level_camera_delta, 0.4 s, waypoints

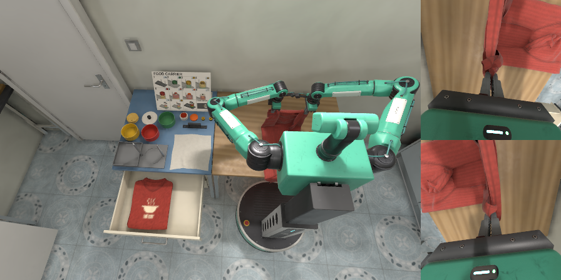R 551 1227 809, 1 100 -1, 6 1 100, 3. L 344 1224 825, 0 100 -1, -6 -1 -100, 4. Base. Camera 1625, -4 89 45, 100 5 0

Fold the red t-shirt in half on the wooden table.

R500497495500500500497 L500497495500500500496 B422500500
